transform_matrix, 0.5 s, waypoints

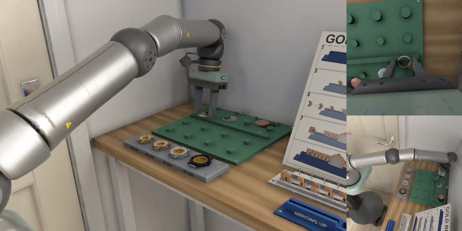R 698 169 20, -21 1 -98, 0 100 1, 45. Camera -36 -548 404, 61 71 -35, 73 -67 -9
matrix: -0.977 0.001 -0.213 0.698 0.000 1.000 0.006 0.169 0.213 0.005 -0.977 0.020; gripper: 0.045

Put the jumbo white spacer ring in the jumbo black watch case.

matrix: -0.977 0.002 -0.213 0.698 0.000 1.000 0.006 0.169 0.213 0.006 -0.977 0.024; gripper: 0.036
